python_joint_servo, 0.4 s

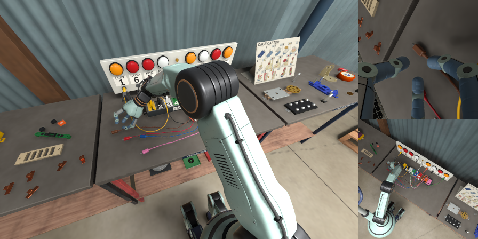R joints -15 35 80 -126 -56 -110, 531 336 60, -3 73 -68, 4 -68 -73, 29, tips 0 -23 146, 20 11 147, -19 11 146. Torso joints 160. Base. Head -18 50. Camera 54 186 567, 61 -20 -76, -31 -95 0
arm.servo_j([-0.269, 0.603, 1.402, -2.197, -0.985, -1.923])
arm.gripper.move(0.029)
arm.move_thumb(0.000, -0.023, 0.146)
arm.move_index(0.020, 0.011, 0.147)
arm.move_middle(-0.019, 0.011, 0.146)
torso.move(0.160)
base.move(0.000, 0.000, 0.000)
head.move(-0.319, 0.867)

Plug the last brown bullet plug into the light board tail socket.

arm.servo_j([-0.270, 0.635, 1.385, -2.172, -0.999, -1.950])
arm.move_middle(-0.020, 0.011, 0.146)
head.move(-0.317, 0.866)
